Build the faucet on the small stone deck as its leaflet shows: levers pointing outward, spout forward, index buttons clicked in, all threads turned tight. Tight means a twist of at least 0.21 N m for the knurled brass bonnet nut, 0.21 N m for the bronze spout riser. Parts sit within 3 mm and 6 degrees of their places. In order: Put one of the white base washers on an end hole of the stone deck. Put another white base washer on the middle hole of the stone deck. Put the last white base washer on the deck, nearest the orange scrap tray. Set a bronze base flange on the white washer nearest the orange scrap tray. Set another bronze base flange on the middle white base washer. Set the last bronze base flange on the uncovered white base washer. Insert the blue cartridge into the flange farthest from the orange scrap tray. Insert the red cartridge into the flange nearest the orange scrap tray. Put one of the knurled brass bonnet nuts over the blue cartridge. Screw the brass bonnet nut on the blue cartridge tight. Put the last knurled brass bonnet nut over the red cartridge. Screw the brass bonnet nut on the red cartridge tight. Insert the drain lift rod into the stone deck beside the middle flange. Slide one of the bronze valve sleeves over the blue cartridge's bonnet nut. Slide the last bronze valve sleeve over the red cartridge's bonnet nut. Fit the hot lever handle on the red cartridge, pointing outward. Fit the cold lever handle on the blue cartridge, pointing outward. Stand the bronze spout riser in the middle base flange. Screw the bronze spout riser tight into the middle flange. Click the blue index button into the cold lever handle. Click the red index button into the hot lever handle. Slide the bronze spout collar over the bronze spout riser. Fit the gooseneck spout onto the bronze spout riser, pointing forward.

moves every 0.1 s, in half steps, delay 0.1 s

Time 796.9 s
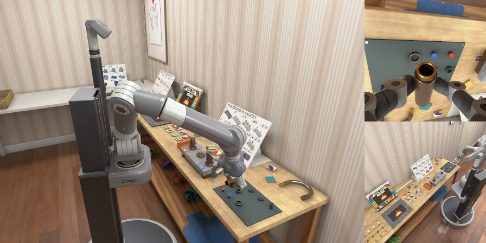C523 R550662473512592537451473583021t500476675i530595676m500520678r470595676e450566458

R454440574507516531500
R454454583507518536500
R458468591505518539500
R462480598503520541500
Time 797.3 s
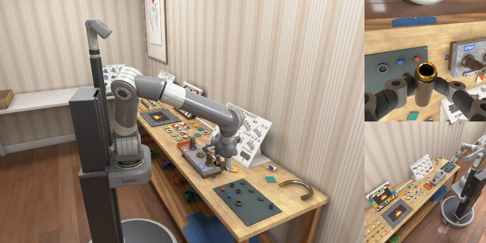C523 R539650490495592540470461587021t500476675i530594676m500520678r470595676e449557471

R465492601503520544500
R465498601502520545500
R466500599499520545500
R467502602498520544500
